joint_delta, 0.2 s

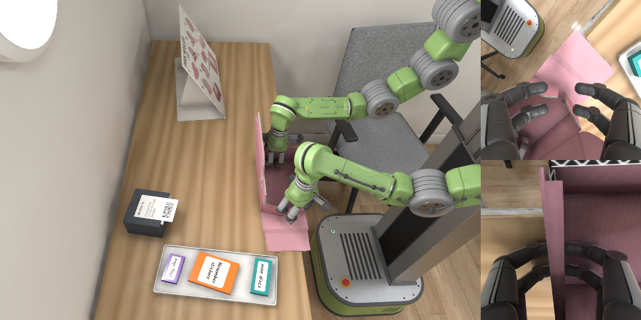R joints -5 -2 38 58 143 112 59, 515 -158 -1, 4 0 -100, 1 100 0, 6, tips 19 -12 130, 18 10 129, -18 10 130, -18 -12 130. L joints -13 -8 47 68 129 137 2, 482 103 81, 0 0 -100, 77 64 0, 36, tips 18 26 130, 18 -26 131, -18 -26 131, -18 26 131. Torso joints 765. Base. Camera 722 608 976, -7 -61 -79, -100 5 5

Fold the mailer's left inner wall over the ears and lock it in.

R500502496498502494502494t500502499i500498500m500496498r500505498 L518516495450541433266501t500500501i500500500m500500500r500500499 B500500500
